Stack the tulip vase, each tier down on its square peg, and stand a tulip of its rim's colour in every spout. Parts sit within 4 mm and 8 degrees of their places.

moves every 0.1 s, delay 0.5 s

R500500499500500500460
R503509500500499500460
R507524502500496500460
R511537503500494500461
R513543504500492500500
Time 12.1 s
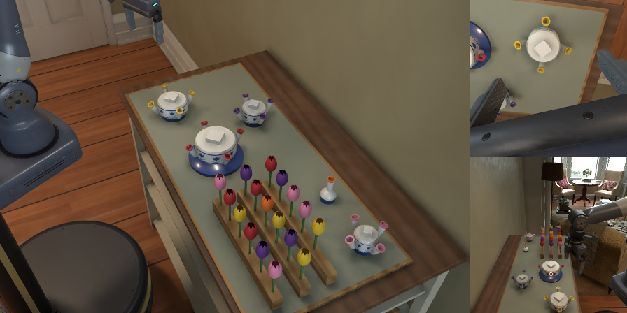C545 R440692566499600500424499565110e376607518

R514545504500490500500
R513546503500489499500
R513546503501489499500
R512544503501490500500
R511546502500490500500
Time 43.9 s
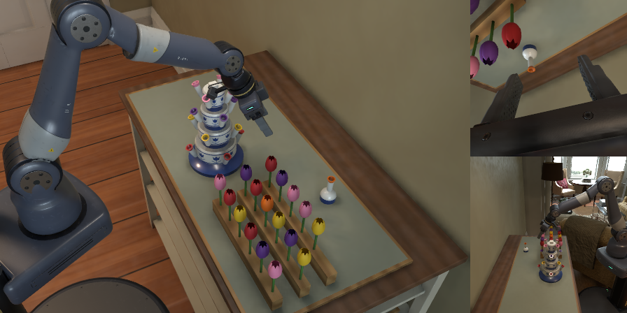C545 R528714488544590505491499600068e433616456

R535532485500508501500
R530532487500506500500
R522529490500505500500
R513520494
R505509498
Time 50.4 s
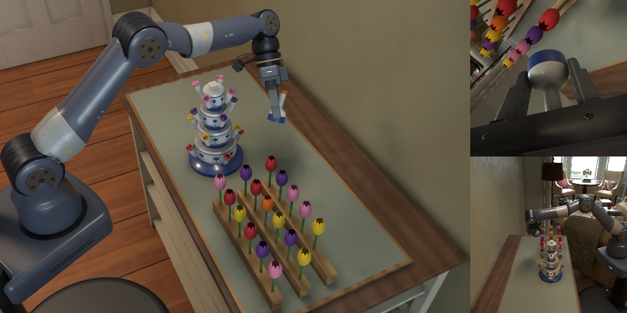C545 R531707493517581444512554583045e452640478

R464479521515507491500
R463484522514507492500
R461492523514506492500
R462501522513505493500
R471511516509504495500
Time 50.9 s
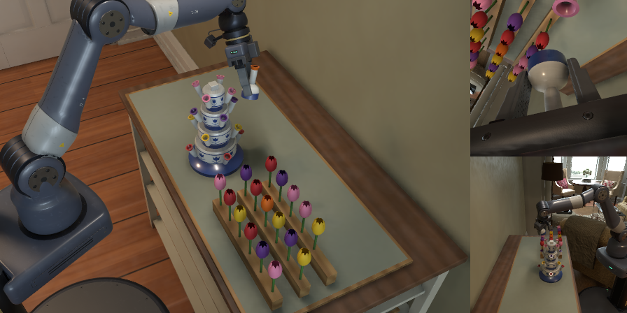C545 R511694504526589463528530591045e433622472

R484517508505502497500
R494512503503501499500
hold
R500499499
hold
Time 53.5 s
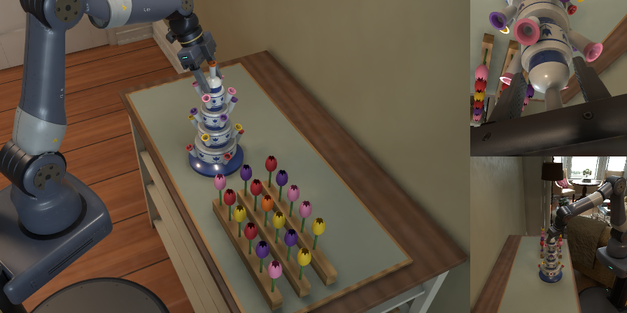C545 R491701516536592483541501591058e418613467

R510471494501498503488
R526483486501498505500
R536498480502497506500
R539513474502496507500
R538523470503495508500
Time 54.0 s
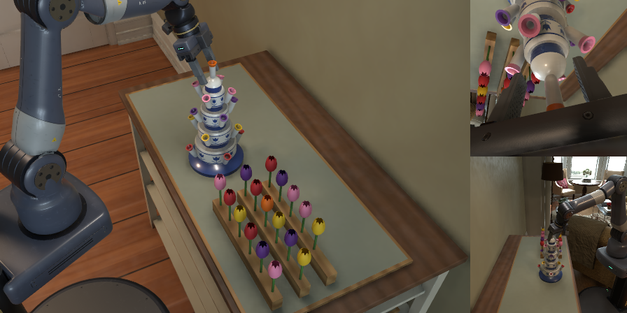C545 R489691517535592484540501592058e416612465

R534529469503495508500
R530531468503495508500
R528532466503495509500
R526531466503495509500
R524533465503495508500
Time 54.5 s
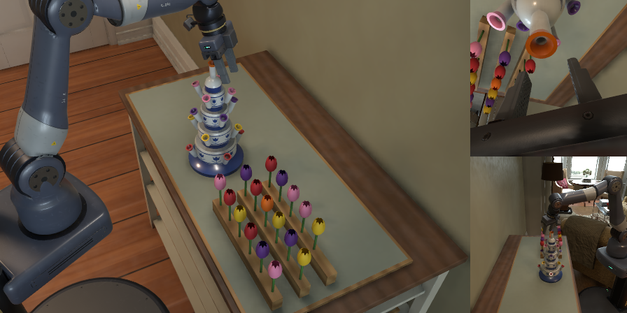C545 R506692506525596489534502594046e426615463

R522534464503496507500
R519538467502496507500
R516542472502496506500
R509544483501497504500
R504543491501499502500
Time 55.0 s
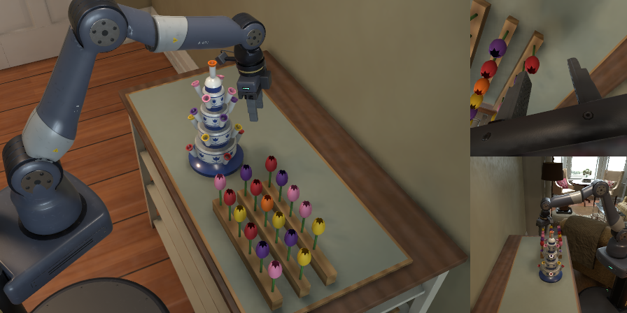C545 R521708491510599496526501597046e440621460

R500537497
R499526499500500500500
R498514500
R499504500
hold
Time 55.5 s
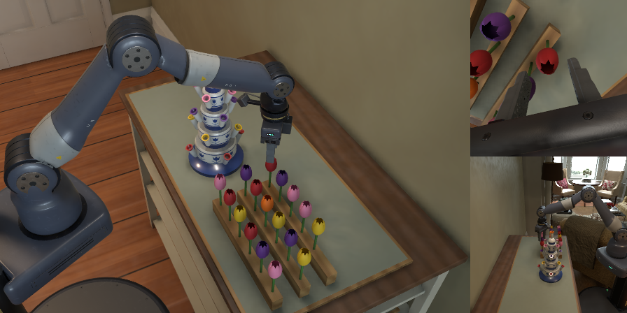C545 R529733477499600500519500598046e458634456

hold
hold
R499499499500500500476
hold
hold
R499499500
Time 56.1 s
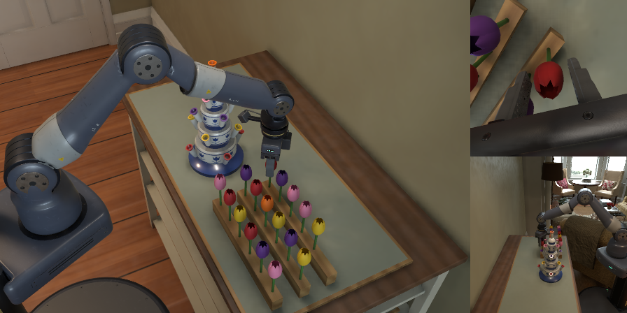C545 R529740477499600500519500598046e460637457

hold
hold
R499497500
R500483499
R500468499
R499458500
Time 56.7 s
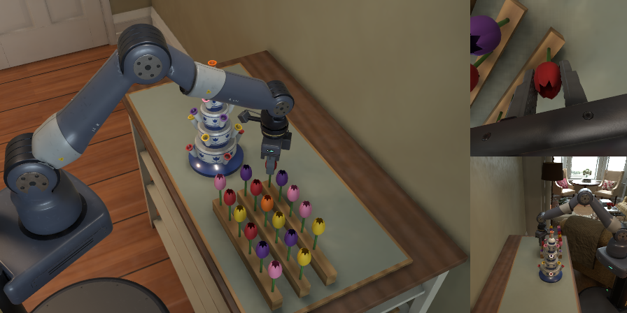C545 R529740477499600500519500598026e460637457

R498456503499499500500
R496459515498497500500
R494466527497495500500
R492473538496494499500
R491479544495493499500
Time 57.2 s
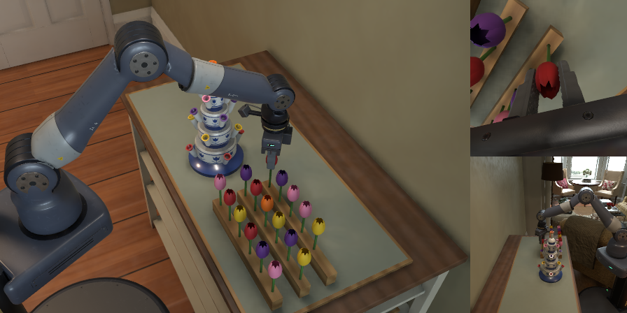C545 R529731477499600500519500598025e456633456

R490483547495492499500
R489485548494492499500
R488487548494492499500
R487489549494491500500
R485490547494491500500
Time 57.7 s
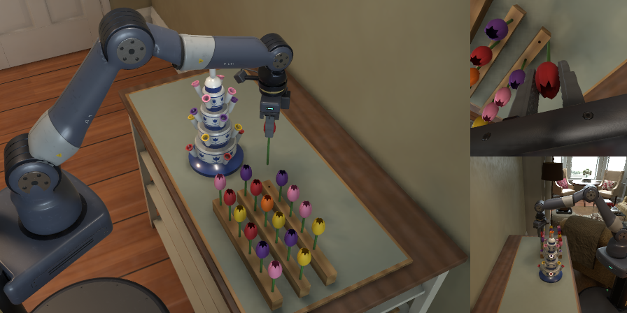C545 R526713490500600495512505599025e451630463

R483492546494491499500
R480493546494490499500
R477495544494490499500
R472497541494491499500
R468500538494491499500
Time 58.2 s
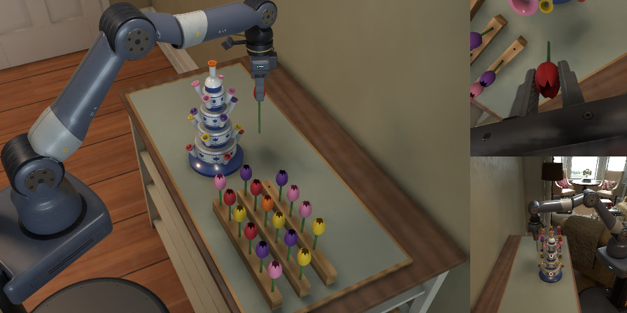C545 R521706513503599485497515599025e450635476

R463504533495491499500
R458507527495492499500
R455511518495492499500
R454516510495492500500
R457522500496493500500
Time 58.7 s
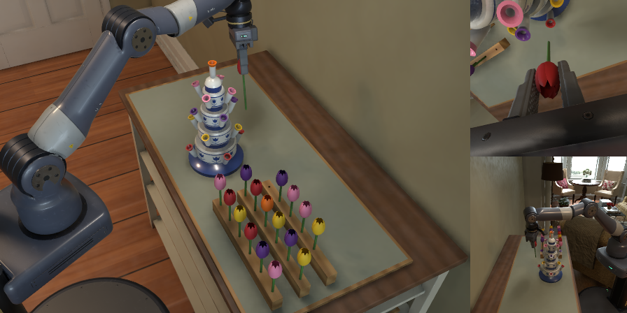C545 R508703540509596473479528594025e444646495

R462526494496494500500
R476526490497496500500
R489523489498498500500
R498514492500499500500
hold
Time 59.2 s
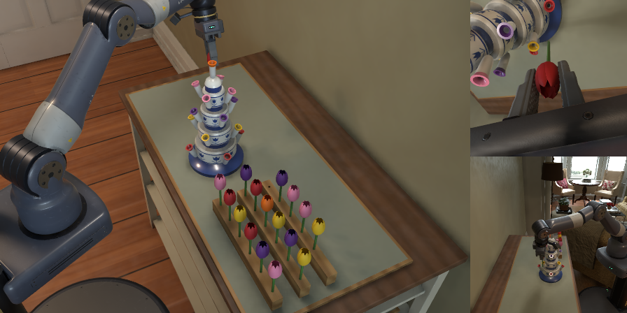C545 R485710551515593466465537586025e430640499

hold
hold
hold
hold
hold
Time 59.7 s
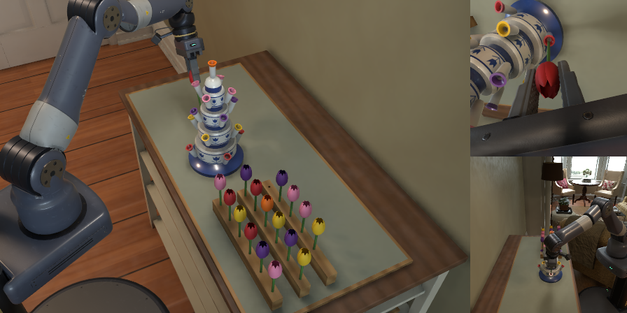C545 R476721547518591463461541582025e427637499

hold
R501503497
R502508495
R503516492
R504521490
R504520490
R503516492
R501509495
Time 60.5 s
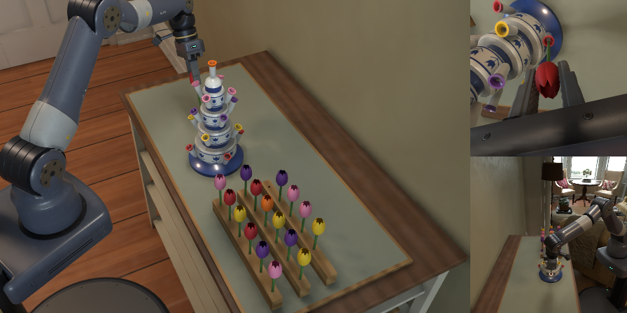C545 R476722546517591463461541583025e427637499

hold
R500499498
hold
R500499499500500500517
hold
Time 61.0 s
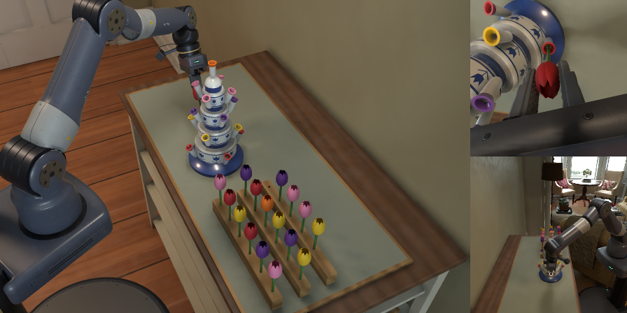C545 R478732542517591463461541583025e429639499

hold
hold
R499497499
R497484504
R494471508
R490469503502498500500
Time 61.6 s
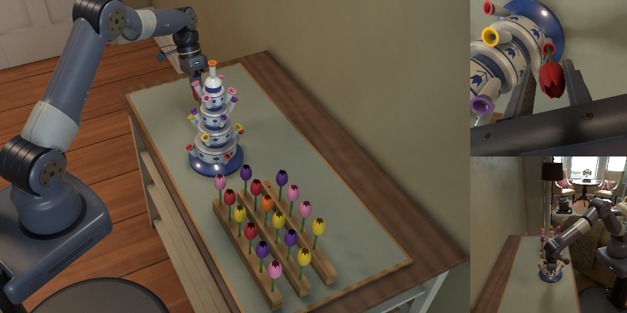C545 R478732542517591463461541583042e429639499

R486473491503496500504
R481477474504494500500
R479482461505492501500
R480487452506491501500
R484491450506491501500
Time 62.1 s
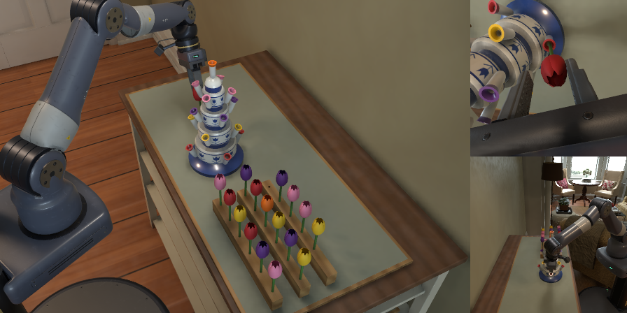C545 R477726544517591463461541583042e428638499

R488494447506490501500
R492496447507489501500
R496498447507489501500
R500499447507489501500
R505501447508489501500
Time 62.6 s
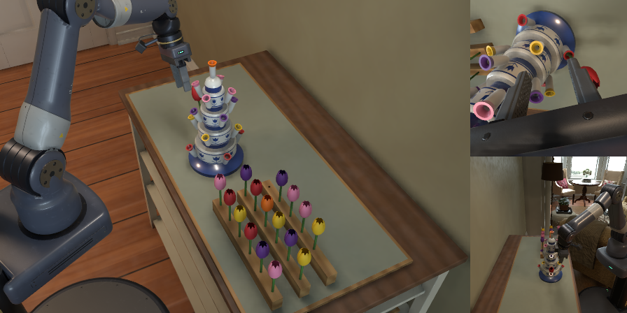C545 R467715527521594475450533580046e416616475

R511502448508488500500
R516502451507488500500
R521503453507488501500
R527504455507488501500
R532505457508488500500
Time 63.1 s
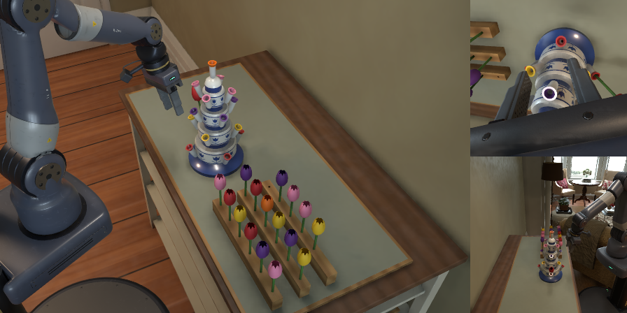C545 R465713499523597493433521571046e405606450

R536506461507488500500
R540508465507488500500
R543509469507488501500
R545510472506489501500
R546511477506490500500
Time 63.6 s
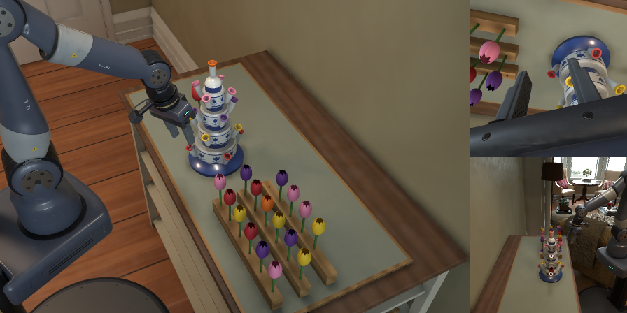C545 R474715476521597511420511559046e402605442

R546514481506491500500
R545518486505492500500
R539522493504493499500
R526526503503496499500
R512529509501498500500
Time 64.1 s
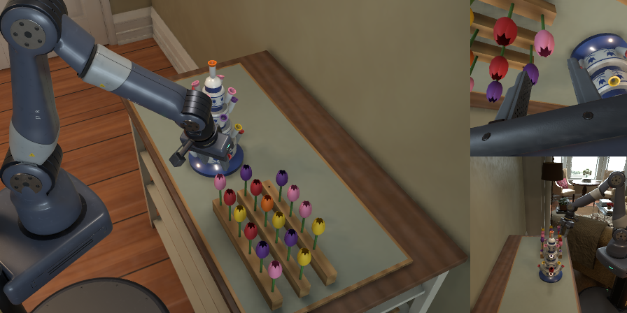C545 R498720457515594530409501541046e427611437

R505527512
R503522510
R500512506
R499503502
hold
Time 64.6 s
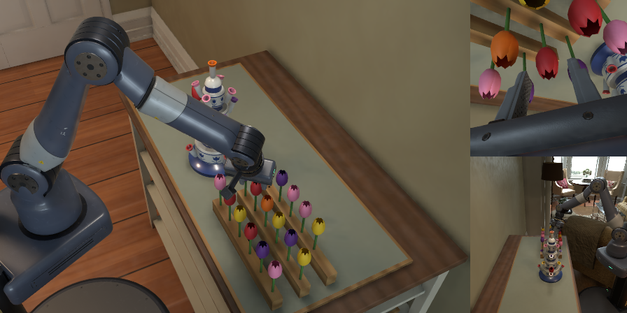C545 R518732453510591540404498529046e449624434

hold
hold
hold
R499500501
hold
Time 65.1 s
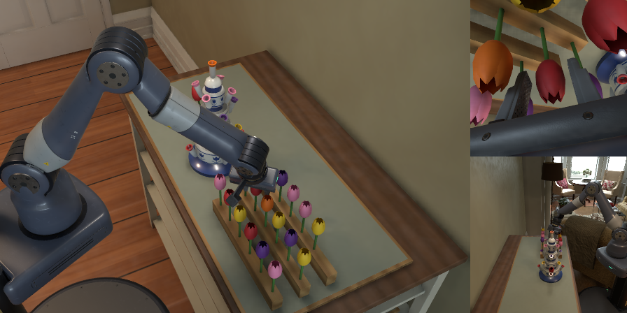C545 R519740457510591539404498529046e452627436

hold
R499499500
hold
R499499500500500500477
hold
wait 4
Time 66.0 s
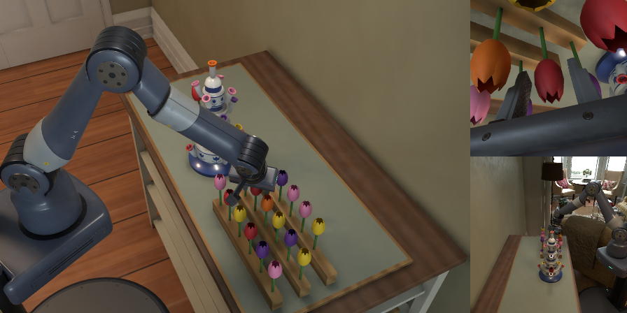C545 R519740457510591539404498529041e452627436

R499497500
R500483500
R500467500500500500497
R500457501
R501456504499500501500
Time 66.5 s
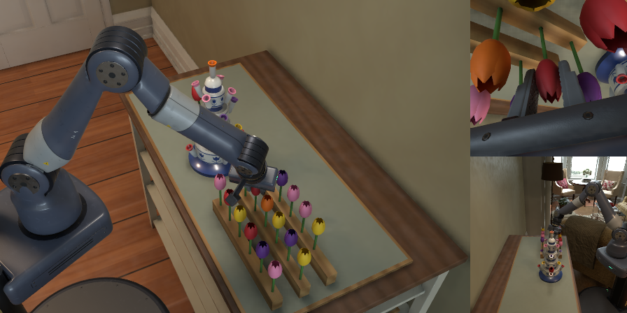C545 R519740457510591539404498529025e452627436

R506461517499500503500
R511469531498500504500
R513477541497500505500
R512482548497500507500
R510487551497500508500
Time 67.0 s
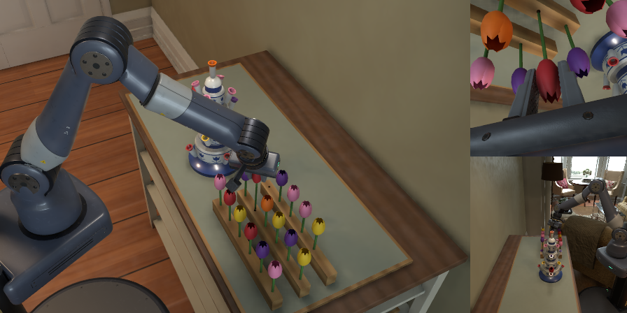C545 R519725457510591539404498529025e446622436

R507490551497500507500
R503493552497500507500
R500495553497500508500
R499498553497500508500
R498500553497500507500
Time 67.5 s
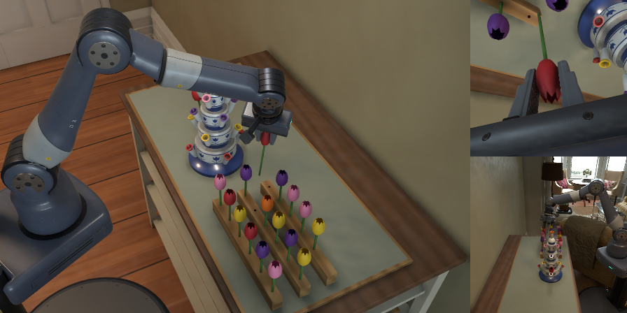C545 R525711480499594534405489529024e448624447

R497504553497500507500
R496508552497500507500
R495514549498500506500
R493518541498500505500
R492522525
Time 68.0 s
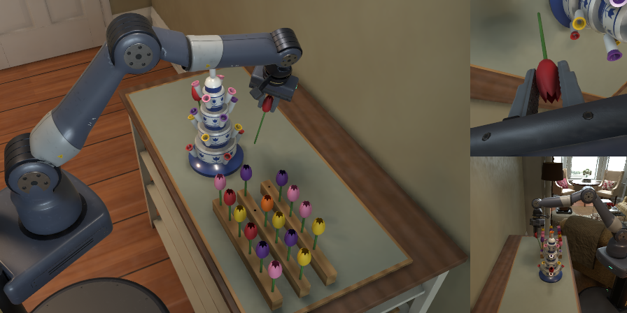C545 R526709506487595528407478530024e455633459

R491521511500500502500
R494512502
hold
R500500499
hold
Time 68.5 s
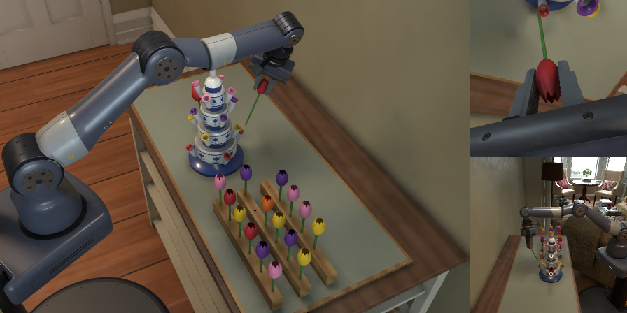C545 R523716531476595522410470532024e463652476

hold
R499499499
R498502499499500500500
R496506498498500500500
R494512497498500501500
R491518495
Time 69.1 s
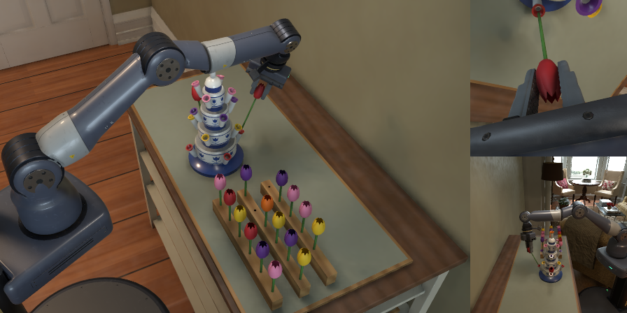C545 R521721533475594522410469532024e463654478

R491521495
R491519495
R494512497
R497505498
hold
hold
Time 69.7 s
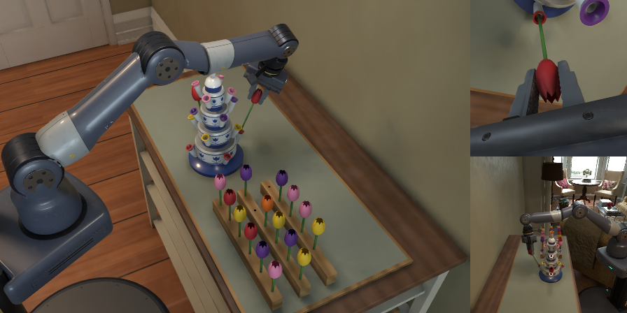C545 R519728531474594520411469532024e462652478

hold
hold
hold
hold
R499500499500499500518
hold
